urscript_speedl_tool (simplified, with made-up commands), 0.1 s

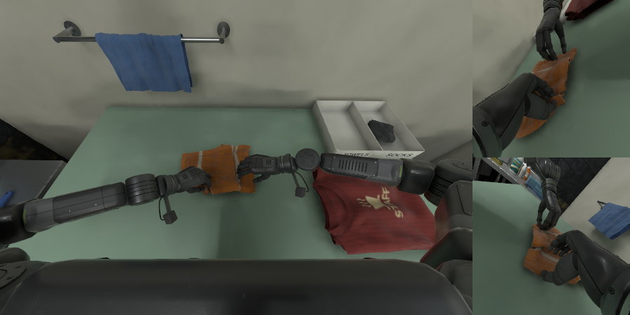R 45 546 266, -42 91 5, -90 -42 11, 47, tips 15 16 124, 21 78 125, 4 78 125, -13 78 122, -28 80 109. L -123 559 232, 16 98 13, -77 21 -60, 0, tips 17 -45 120, 21 -61 125, 4 -59 124, -13 -57 122, -27 -59 110. Base. Head 0 54. Camera 576, 0 83 55, 100 0 0

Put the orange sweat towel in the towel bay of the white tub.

right: speedl(in_tool([0.000, 0.000, 0.000, 0.00, 0.00, 0.00]), a=5)
right: rq_move(128)
right: set_thumb([0.000, 0.000, 0.000])
right: set_index([0.000, 0.000, 0.000])
right: set_middle([0.000, 0.000, 0.000])
right: set_ring([0.000, 0.000, 0.000])
right: set_little([0.000, 0.000, 0.000])
left: speedl(in_tool([0.000, 0.000, 0.000, 0.00, 0.00, 0.00]), a=5)
left: rq_move(255)
left: set_thumb([-0.001, -0.021, -0.013])
left: set_index([-0.010, 0.009, -0.005])
left: set_middle([0.000, 0.000, 0.000])
left: set_ring([0.000, 0.012, 0.000])
left: set_little([0.004, 0.012, 0.000])
set_base([0.000, 0.000, 0.00])
set_head([0.00, 0.00])
